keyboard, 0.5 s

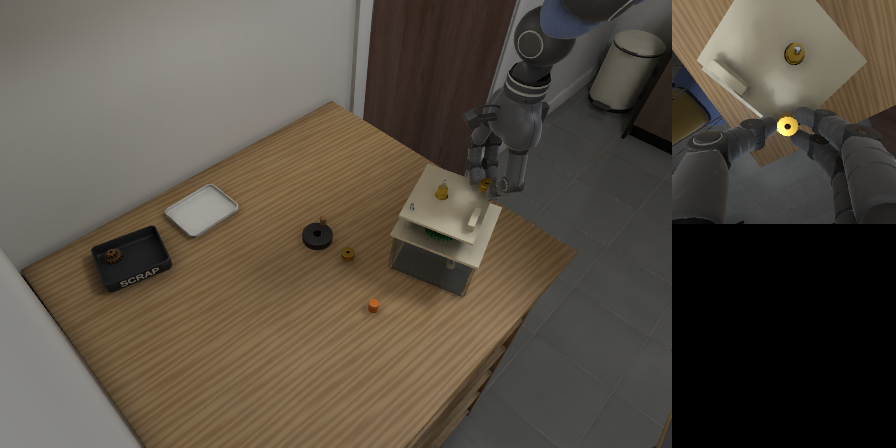R 281 580 626, -2 100 0, -21 0 98, 17, tips 0 -19 177, 15 21 179, -15 19 179. Base. Camera 754, 2 74 67, 100 -3 0

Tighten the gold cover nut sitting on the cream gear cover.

> a2 e41 x17 thumb 0 10 -5 index 0 -12 -3 middle 0 -7 -4
